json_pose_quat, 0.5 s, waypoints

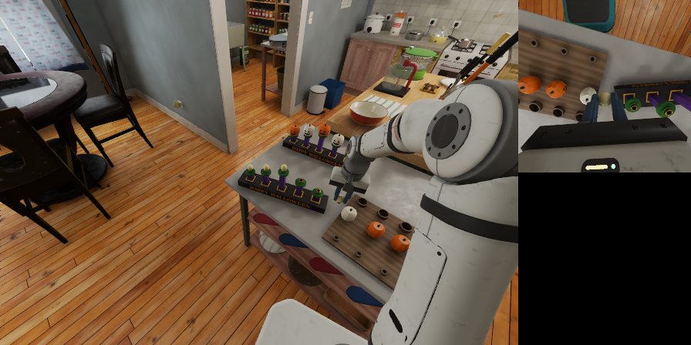R 526 136 172, 0 -1 -100, -7 100 -1, 22. Base. Camera -4 188 745, 63 33 -71, 46 -89 0
{"arm": {"position": [0.526, 0.136, 0.172], "rotation": [0.001, -0.035, 0.999, -0.005], "gripper": 0.022}, "base": [0.000, 0.000, 0.000]}

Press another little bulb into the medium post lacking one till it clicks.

{"arm": {"position": [0.583, 0.274, 0.195], "rotation": [0.001, -0.035, 0.999, -0.003], "gripper": 0.000}}
